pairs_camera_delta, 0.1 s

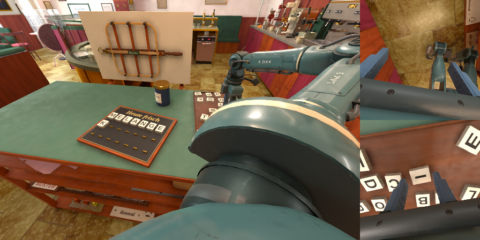R 227 -65 651, 0 77 64, 4 64 -77, 47. L -430 305 -20, 0 77 64, 57 -53 63, 110. Base. Head -55 40. Camera 411, 0 -77 -64

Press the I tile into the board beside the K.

R: position x=-1 y=+12 z=+9 rotation rx=+0.0 ry=-0.2 rz=-0.2 | L: position x=+0 y=+0 z=+0 | base forward=+0 left=+0 turn_left=+0.0
